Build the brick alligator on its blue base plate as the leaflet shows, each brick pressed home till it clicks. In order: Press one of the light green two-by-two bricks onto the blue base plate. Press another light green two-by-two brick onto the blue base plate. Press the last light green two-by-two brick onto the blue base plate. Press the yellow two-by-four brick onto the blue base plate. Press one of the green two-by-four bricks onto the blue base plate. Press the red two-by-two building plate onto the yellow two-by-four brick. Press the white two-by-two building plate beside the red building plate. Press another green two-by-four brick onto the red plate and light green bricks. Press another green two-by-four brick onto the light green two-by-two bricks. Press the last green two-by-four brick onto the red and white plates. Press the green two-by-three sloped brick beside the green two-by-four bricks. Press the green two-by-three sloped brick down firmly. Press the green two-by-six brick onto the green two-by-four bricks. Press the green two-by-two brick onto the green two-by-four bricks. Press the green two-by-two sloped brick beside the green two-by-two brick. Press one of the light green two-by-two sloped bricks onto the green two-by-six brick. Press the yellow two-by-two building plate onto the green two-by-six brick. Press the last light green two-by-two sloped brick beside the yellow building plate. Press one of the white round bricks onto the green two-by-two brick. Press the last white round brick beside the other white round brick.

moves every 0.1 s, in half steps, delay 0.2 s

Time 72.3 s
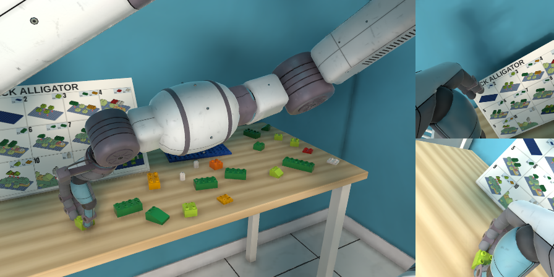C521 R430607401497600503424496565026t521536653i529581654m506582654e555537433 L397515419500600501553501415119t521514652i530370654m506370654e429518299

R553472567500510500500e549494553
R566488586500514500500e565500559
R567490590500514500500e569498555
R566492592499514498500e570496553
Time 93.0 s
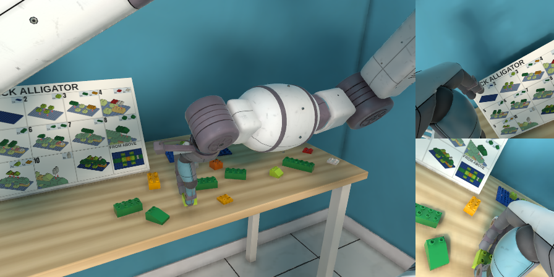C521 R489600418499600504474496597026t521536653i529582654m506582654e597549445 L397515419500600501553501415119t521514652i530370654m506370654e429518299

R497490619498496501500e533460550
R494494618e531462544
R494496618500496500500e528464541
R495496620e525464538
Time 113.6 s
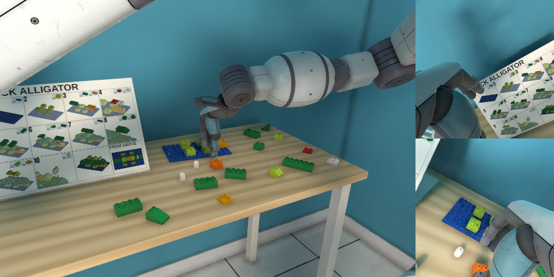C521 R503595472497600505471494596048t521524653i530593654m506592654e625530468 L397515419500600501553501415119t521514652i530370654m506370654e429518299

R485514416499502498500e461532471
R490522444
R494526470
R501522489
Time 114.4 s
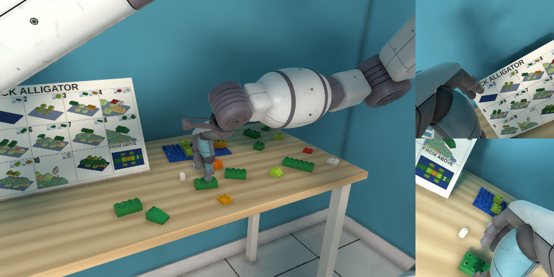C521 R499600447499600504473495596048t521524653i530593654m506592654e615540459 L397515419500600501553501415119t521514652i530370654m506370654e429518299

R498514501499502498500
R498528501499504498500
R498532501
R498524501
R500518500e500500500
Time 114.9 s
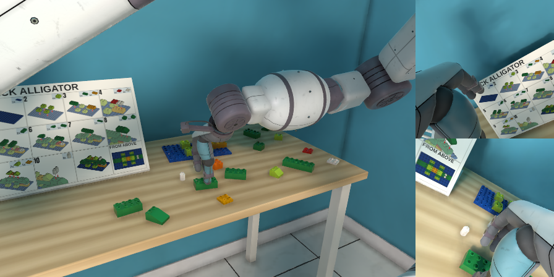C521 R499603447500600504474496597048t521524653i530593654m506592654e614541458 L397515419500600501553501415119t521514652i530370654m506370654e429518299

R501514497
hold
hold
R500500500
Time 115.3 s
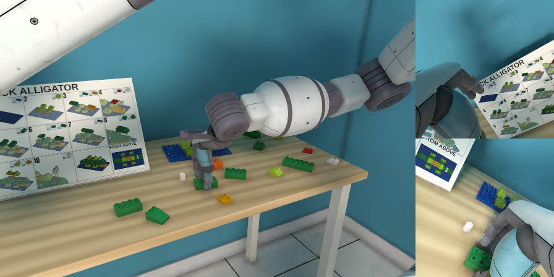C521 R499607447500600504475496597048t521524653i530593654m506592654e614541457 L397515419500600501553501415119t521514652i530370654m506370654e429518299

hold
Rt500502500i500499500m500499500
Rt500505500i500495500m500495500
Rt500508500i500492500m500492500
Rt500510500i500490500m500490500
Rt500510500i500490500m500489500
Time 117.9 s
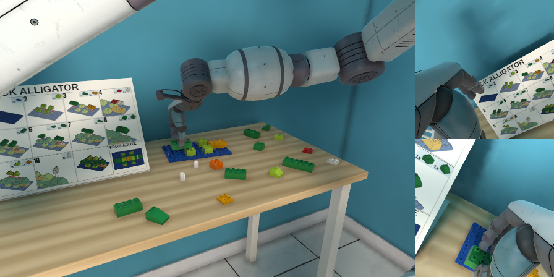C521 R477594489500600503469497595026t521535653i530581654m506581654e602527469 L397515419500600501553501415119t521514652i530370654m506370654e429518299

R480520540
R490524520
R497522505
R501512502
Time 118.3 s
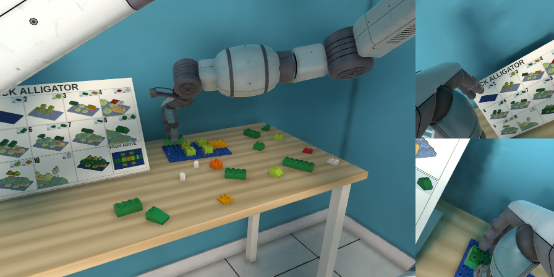C521 R471597501499600503468497595026t521535653i530581654m506581654e595524469 L397515419500600501553501415119t521514652i530370654m506370654e429518299

hold
hold
R499502498500498500500
hold
hold
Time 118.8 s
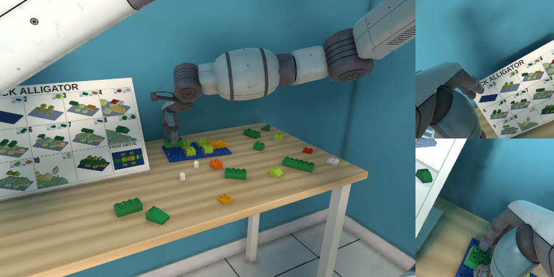C521 R471599502499600503468496595026t521535653i530581654m506581654e594525468 L397515419500600501553501415119t521514652i530370654m506370654e429518299

R501504502
R499510504498498501500
R499516503
R500516500
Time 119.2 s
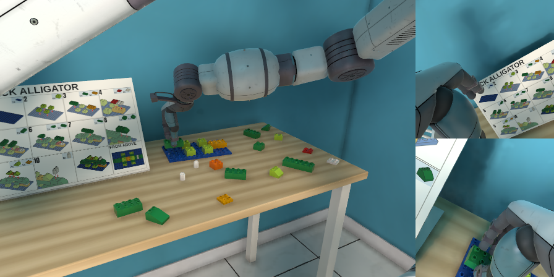C521 R471600502499600503467496594026t521535653i530581654m506581654e595525468 L397515419500600501553501415119t521514652i530370654m506370654e429518299

R501516497
R501514497
R499510498
R501506502
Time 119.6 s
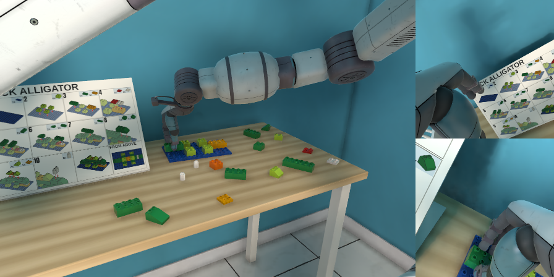C521 R471603502499600503466497594026t521535653i530581654m506581654e594526468 L397515419500600501553501415119t521514652i530370654m506370654e429518299

R501504504
R503504503
R503504501
R501504502
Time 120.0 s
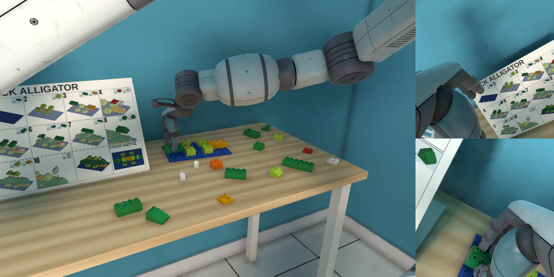C521 R471605502499600503466497594026t521535653i530581654m506581654e594527467 L397515419500600501553501415119t521514652i530370654m506370654e429518299

R500508500
R500516500
R500528500
R502536499e494506494
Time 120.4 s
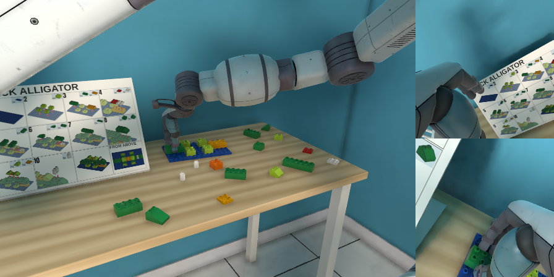C521 R471605502498600503466497594026t521535653i530580654m506581654e594527467 L397515419500600501553501415119t521514652i530370654m506370654e429518299

R502534499
hold
hold
hold
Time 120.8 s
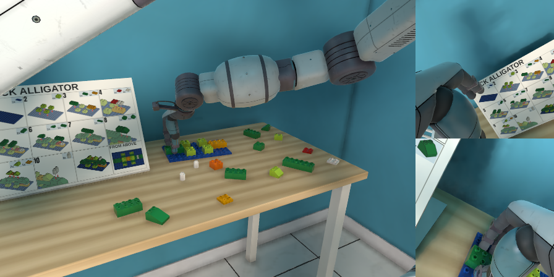C521 R471606502498600503466496594025t521535653i530580654m506580654e594526466 L397515418500600501553501415119t521514652i530370654m506370654e430518298

R500516500t502522494i500486496m500493498
R500502500500500500500t501508499i500495499m500497500
R500500500t500499500i499500500m500499500
Ri500501500m500500499
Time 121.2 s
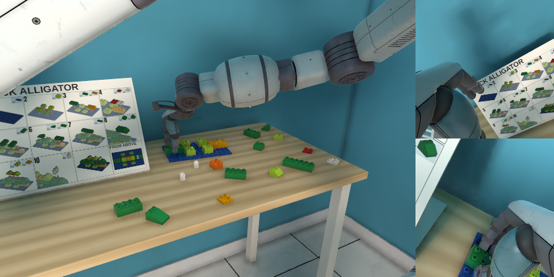C521 R471606502498600503466497594026t521535653i530581654m505581654e594527467 L397516419500600501553500415119t521514652i530370654m506370654e430518298

R500500500t500500499m500501500
R500498500t500500499i500501500m500501500
R500496500t500498500i500502500m500503500
R500490500t500494501i500507500m500508500
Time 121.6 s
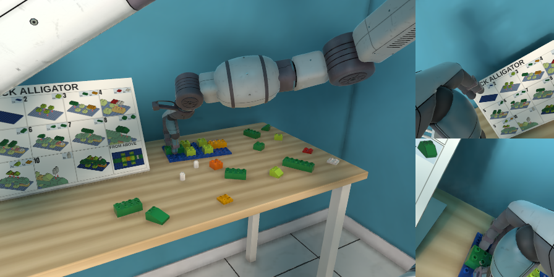C521 R471606502498600503466496594030t521532653i530583655m505582654e594527467 L397515419500600501553501415119t521514652i530370654m506370654e429518299

R506472500500502500500t501491501i500509500m500509500
R513458500t501494500
R511468501
hold
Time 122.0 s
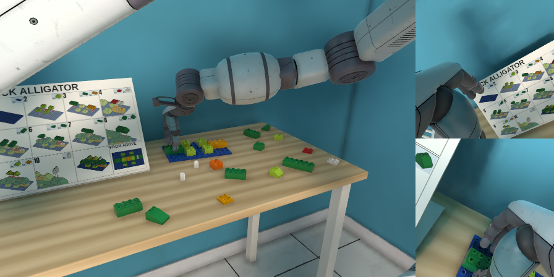C521 R472602503498600503467496594045t521525653i529590655m505591654e595526467 L397515419500600501553501415119t521514652i530370654m506370654e429518299

hold
hold
R500500500
hold
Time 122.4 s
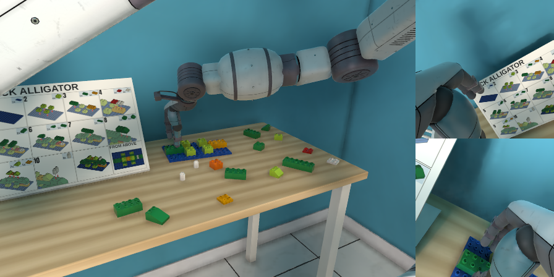C521 R473599503498600503467496594048t522524653i529592655m505592654e597525469 L397515419500600501553501415119t521514652i530370654m506370654e429518299

Rt500498501i500502501m500499500
Rt500491502i499511502m501489496
Rt500479502i496524501m501473476
Rt500471500i493527499m502466453
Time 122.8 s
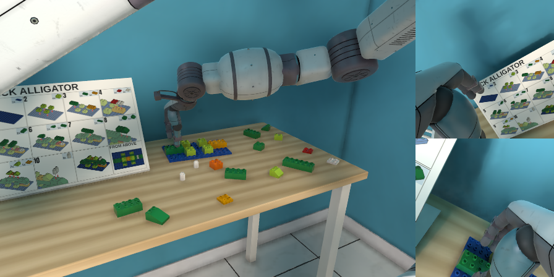C521 R473599503498600503467496594050t521523653i529594655m505591654e597525469 L397515419500600501553501415119t521514652i530370654m506370654e429518299

Rt501476498i494524496m503477448
Rt500483497m502491467
hold
Rm500500496
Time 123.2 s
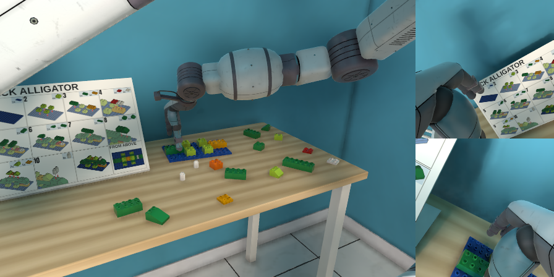C521 R473599503498600503467496594077t522493654i522626654m508555600e597525469 L397515419500600501553501415119t521514652i530370654m506370654e429518299

hold
hold
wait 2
R506478500500502500500t500507501i499490502e506488511
R519458500500506500500t500511501i499487502
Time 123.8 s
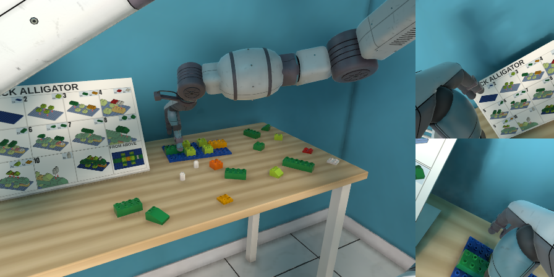C521 R473599503498600503467496594085t521487652i522629653m509555593e597525469 L397515419500600501553501415119t521514652i530370654m506370654e429518299

R556458505500512500500t500512501i500486501
R594482503497518499500t500511500i500488500
R616496506497522499500t500511500i500489500e592504510
R618498508497524499500t500511500i500490496e591498508
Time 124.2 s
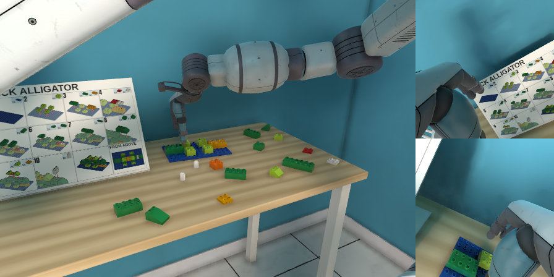C521 R481592503498600504473496596065t522499653i522614655m509555593e602523471 L397515419500600501553501415119t521514652i530370654m506370654e429518299

R618500508497524499500t500510498i501490490e592498504
R620504507497524499500t501510491i502491485e592500499
R620504507499524498500t502511484i503491485e591498495
R620504507499524498500t502509483i501497492e588494492
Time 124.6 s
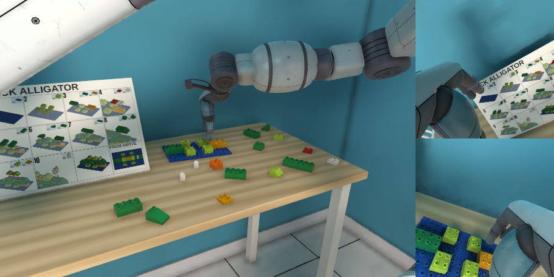C521 R504592504498600503489497599043t522513652i522598647m509555593e621524473 L397515419500600501553501415119t521514652i530370654m506370654e429518299

R618506508497524499500t501504490i501497496e587490490
R620510507497524497500t500503496i500501500e587490488
R620510507497524497500t500503500i501497499m500500499e586488487
R618508506497524499500t500500499i500499500m500499500e585484485
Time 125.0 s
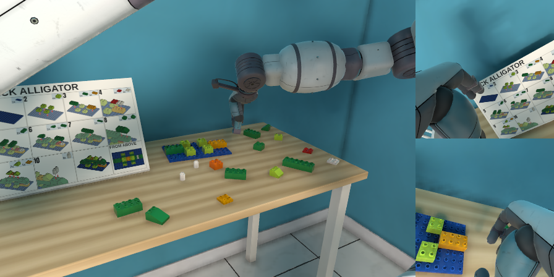C521 R529592506498600502506498600030t524523635i524592635m509555593e640522471 L397515419500600501553501415119t521514652i530370654m506370654e429518298

R618510506499524498500t500499501i499500500m500500501e584482481
R618514506499524498500t500504498i500496499m500500498e582480480
R618516506497524499500t500500499i500500499m500501500e579476478
R618518508497524499500i500499499e577474479
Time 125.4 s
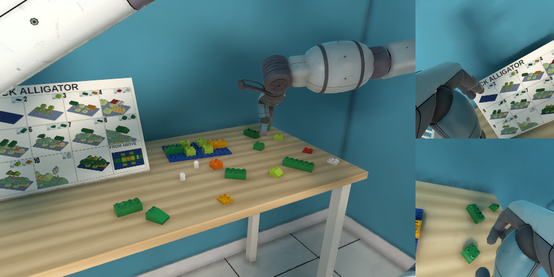C521 R553594507500600502522499597028t524524635i525591635m509554593e658519468 L397515419500600501553501415119t521514652i530370654m506370654e429518299

R616520508497524499500t500499500i500502501m500500501e574472476
R613528505497524499500i500501501e568474476
R599528506500522500500e556476478
R583536504499518498500
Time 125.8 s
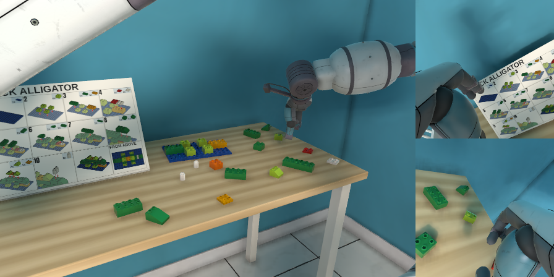C521 R577598508500600500539500592027t524525633i525590635m509555593e674514463 L397515419500600501553501415119t521514652i530370654m506370654e429518298

R551538502499512498500
R524536503500508500500
R506526500
hold
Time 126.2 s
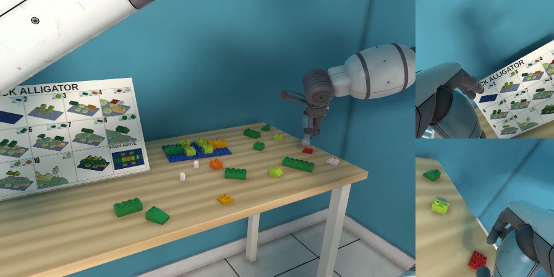C521 R592605509500600500549500587027t524526633i525591635m509555593e683511459 L397515419500600501553501415119t521514652i530370654m506370654e429518299

R499502498
hold
hold
hold
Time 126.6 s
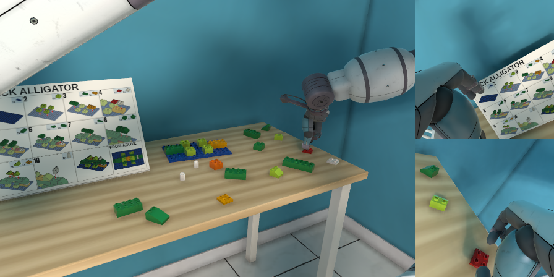C521 R592607509500600500550500587027t524526633i525591635m509555593e683512459 L397515419500600501553501415119t521514652i530370654m506370654e429518299

R501516504
R502530508
R502532506
R501522504
R501516502
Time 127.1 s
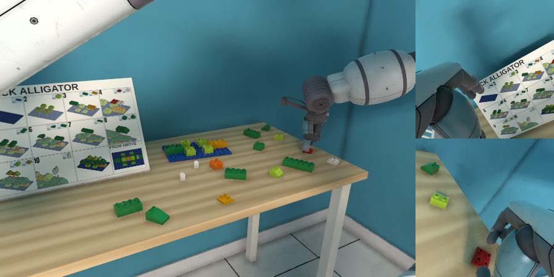C521 R593609510500600500550500587027t524526633i525591635m509555593e682514458 L397515419500600501553501415119t521514652i530370654m506370654e429518299

R500512500
R500506500
hold
hold
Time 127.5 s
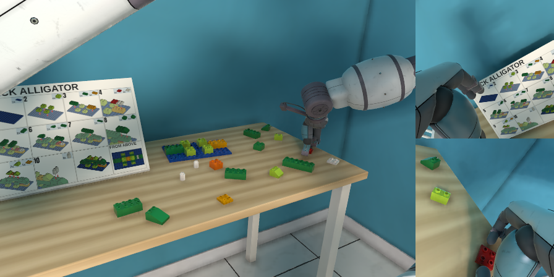C521 R593614510500600500550500587026t524526633i525590635m509555593e681515458 L397515419500600501553501415119t521514652i530370654m506370654e429518299

hold
Rt500502500i500499501
Rt500505500i500496501
Rt500505500
Rt500504500i500495501
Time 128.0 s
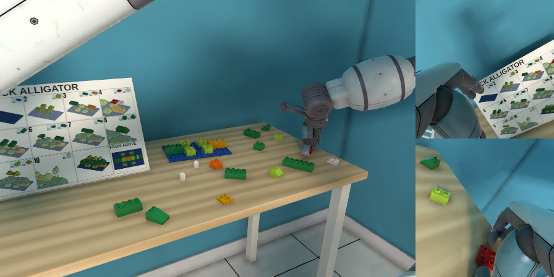C521 R593614511500600501550499587025t524527634i525590635m509555593e681515458 L397515419500600501553501415119t521514652i530370654m506370654e429518299

Ri500495501
Rt500502500
Ri501495500
Rt500503499i501495500
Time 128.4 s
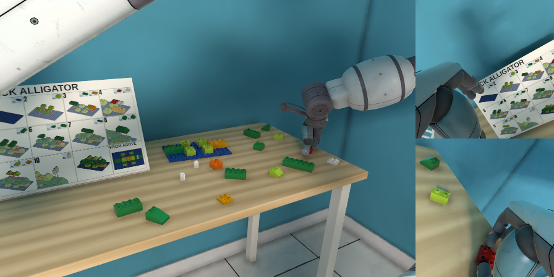C521 R593614511500600501550499587017t524532634i525584635m509555593e682515458 L397515419500600501553501415119t521514652i530370654m506370654e429518299

Rt500503500
Rt500500499i500499500
Rt500501499i500498499m500500498
Rm500500496
R497502499t500503499i500497499
